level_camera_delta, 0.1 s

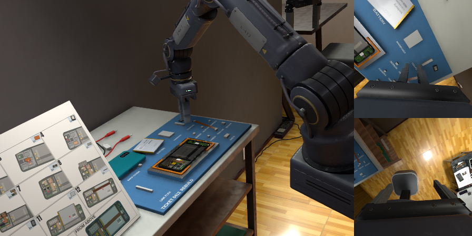R 375 292 1320, 0 100 0, 82 0 57, 110. L -25 506 1187, 0 100 -1, -34 1 94, 21. Base. Camera 557, -4 39 92, 99 10 0

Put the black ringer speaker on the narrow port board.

R500500500500500500500 L492507545500467501500 B500500500
